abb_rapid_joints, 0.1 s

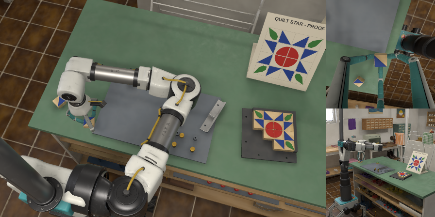R joints 85 15 -85 114 -96 95 116, 329 76 83, 0 1 -100, -95 30 1, 41, tips 0 -28 199, 24 14 199, -21 12 198. Torso joints 326. Base. Camera -82 -333 1333, 39 10 -91, 25 -97 0
MoveAbsJ [85.0,15.0,-85.0,114.3,-96.2,95.3,115.9], vmax, fine, tool0;
g_MoveTo 40.7;
Set_thumb [0.0,-28.0,199.2];
Set_index [24.3,14.0,199.4];
Set_middle [-21.0,12.2,198.5];
Set_torso [325.6];
Set_base [0.0,0.0,0.0];

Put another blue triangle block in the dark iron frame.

MoveAbsJ [84.8,27.1,-84.3,121.2,-95.5,95.5,111.2], vmax, fine, tool0;
g_MoveTo 25.8;
Set_thumb [0.0,-20.5,197.5];
Set_index [17.3,7.0,197.4];
Set_middle [-17.0,9.2,197.5];
Set_base [0.0,0.3,0.0];
